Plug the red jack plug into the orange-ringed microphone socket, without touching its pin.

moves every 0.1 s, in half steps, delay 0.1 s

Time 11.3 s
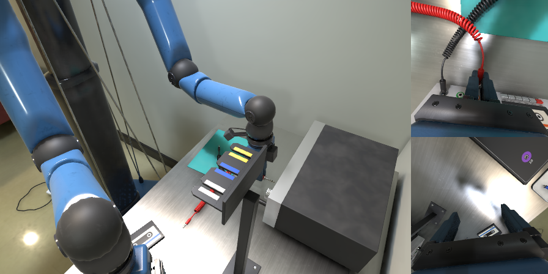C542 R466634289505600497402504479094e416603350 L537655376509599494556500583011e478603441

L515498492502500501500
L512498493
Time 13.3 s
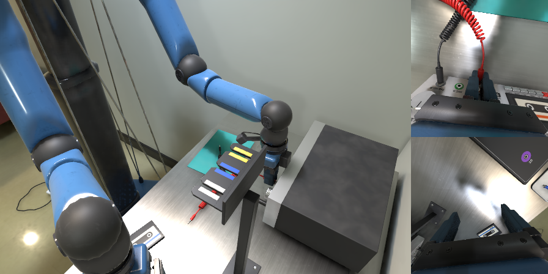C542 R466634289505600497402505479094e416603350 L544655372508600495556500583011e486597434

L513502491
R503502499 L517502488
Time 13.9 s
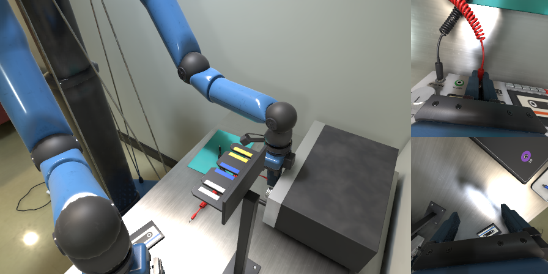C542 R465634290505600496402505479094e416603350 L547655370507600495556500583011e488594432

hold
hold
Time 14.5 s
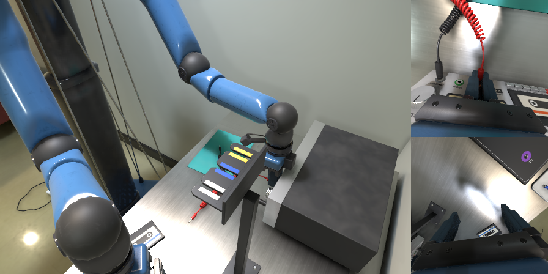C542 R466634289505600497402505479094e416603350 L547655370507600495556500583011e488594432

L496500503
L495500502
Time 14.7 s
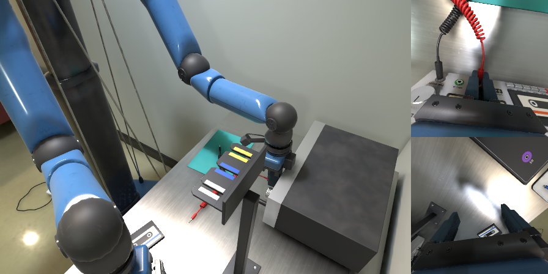C542 R466634289505600497402504479094e416603350 L547655370508600495556500583011e488595432

hold
hold
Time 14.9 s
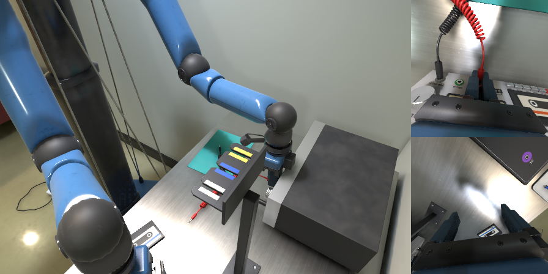C542 R466634289505600497402504479094e416603350 L547655370508600494556500583011e488595433

L494500504
hold
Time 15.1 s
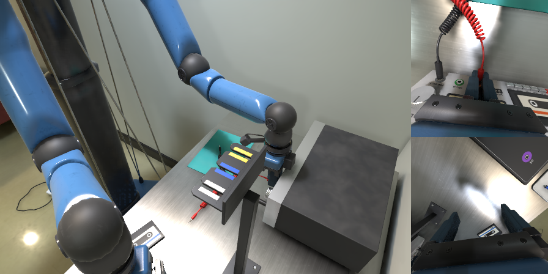C542 R466634289505600497402504479094e416603350 L547655370508600494556500583011e488595433

L494500504
L496500503
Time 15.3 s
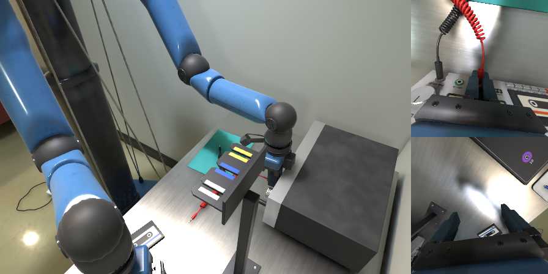C542 R466634289505600497402504479094e416603350 L547655370508599494556500583011e487595433

L497500501500500500513
hold
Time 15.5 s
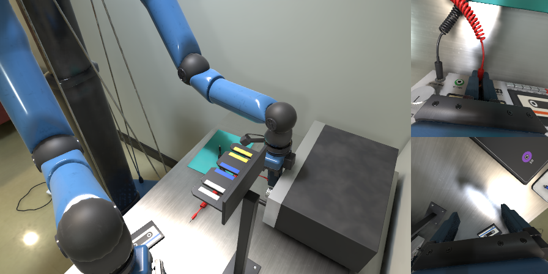C542 R466634289505600497402504479094e416603350 L547655370508599494556500583011e488595433

L499500502
hold
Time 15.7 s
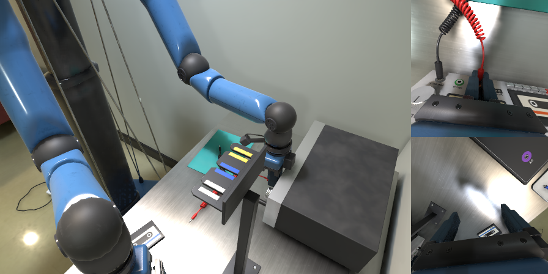C542 R466634289505600497402504479094e416603350 L547655370508599494556500583011e488595433

hold
hold
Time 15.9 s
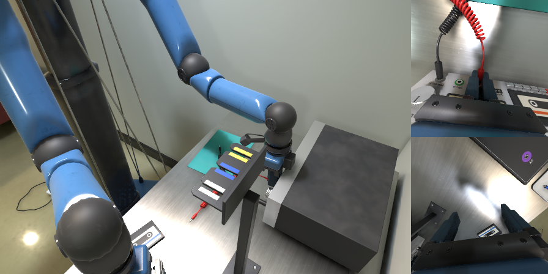C542 R466634289505600497402504479094e416603350 L547655370508599494556500583011e488595433

hold
hold
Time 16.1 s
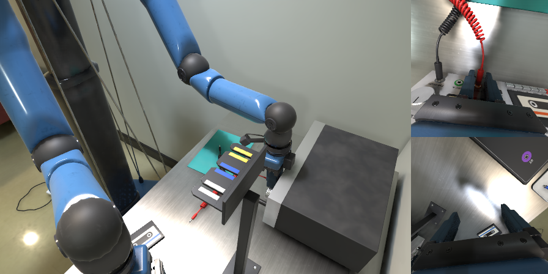C542 R466634289505600497402504479094e416603350 L547655371508600494556500583024e487595433

L500500500500500500540
L497494501500500500540
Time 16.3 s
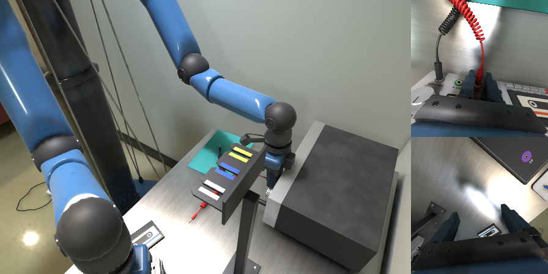C542 R466634289505600497402504479094e416603350 L547655371508600494556500583031e487595433

L492482503497500496540
L484470510494500490540
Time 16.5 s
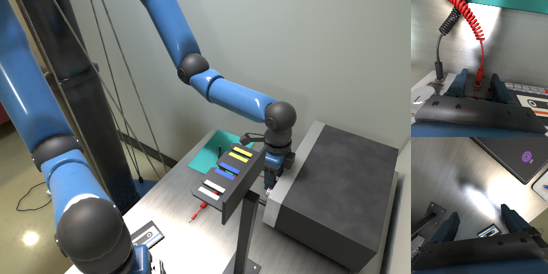C542 R466634289505600497402504479094e416603350 L546654371509599494556500583060e487595433

L476460517488500483530
L470454521485500477500
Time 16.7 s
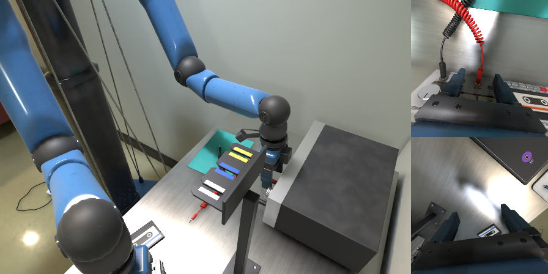C542 R466634289505600497402504479094e416603350 L545652372512599492556500583064e484598435

L463450524484500474500
L460448527482500473500
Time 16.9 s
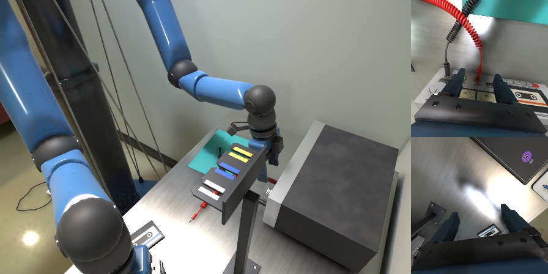C542 R466634289505600497402504479094e416603350 L541645374523596485556500583064e478603441

L459448529482500473500
L463454524483500476500
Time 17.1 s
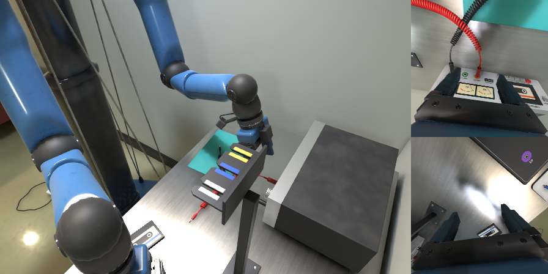C542 R466634289505600497402505479094e416603350 L536640378532592478556500583089e471608448

L470464521486500480500
L482478514491500487500
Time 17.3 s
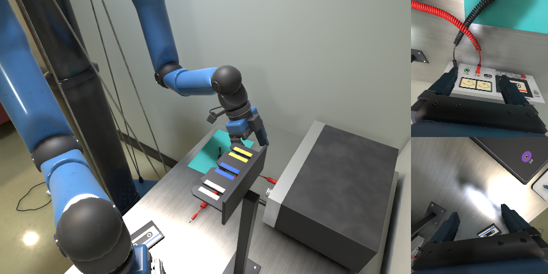C542 R466634289505600497402505479094e416603350 L532635380540587472556500583094e464611455

L493492505
hold
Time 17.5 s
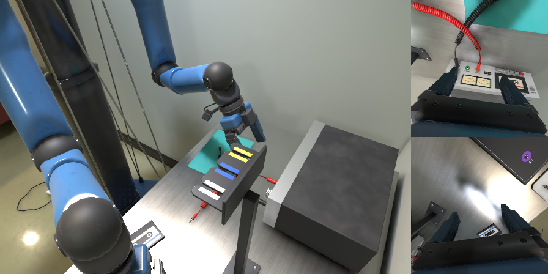C542 R466634289505600497402505479094e416603350 L531633381543585470556501583094e461612459

hold
L500500500
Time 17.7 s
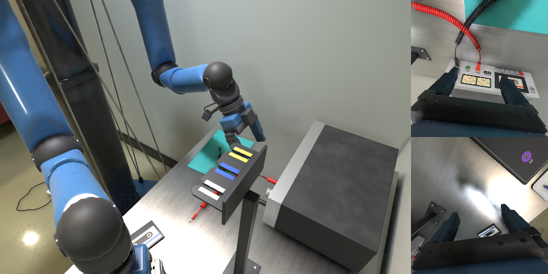C542 R466634289505600497402504479094e416603350 L531633381543585470556500583094e461612459

hold
hold
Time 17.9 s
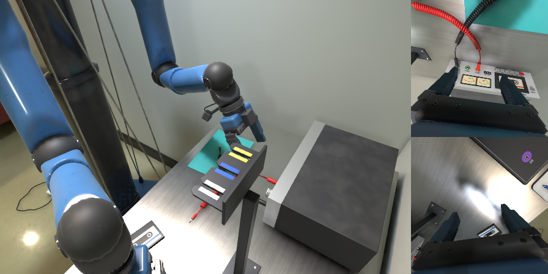C542 R466634289505600497402504479094e416603350 L531633381543585470556500583094e461612459

hold
hold
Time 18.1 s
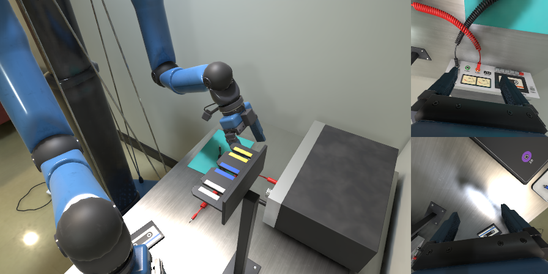C542 R466634289505600497402505479094e416603350 L531633381543585470556500583094e461612459

hold
hold
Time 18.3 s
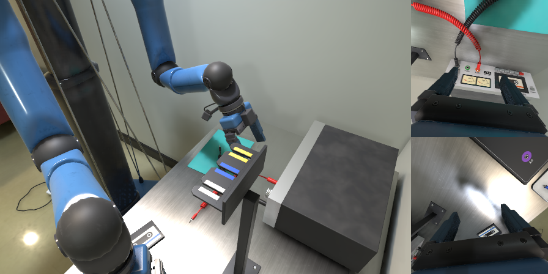C542 R466634289505600497402504479094e416603350 L531633381543585470556500583094e461612459

hold
hold
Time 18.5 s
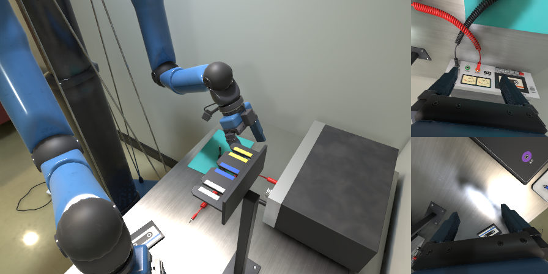C542 R466634289505600497402504479094e416603350 L531633381543585470556500583094e461612459

hold
hold
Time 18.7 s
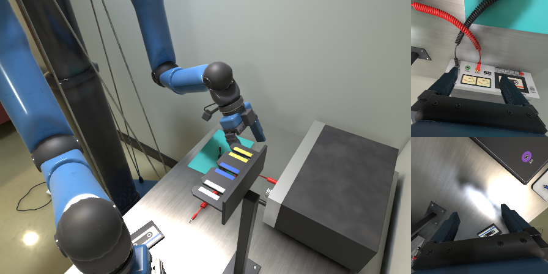C542 R466634289505600497402504479094e416603350 L531633381543585470556500583094e461612459

done
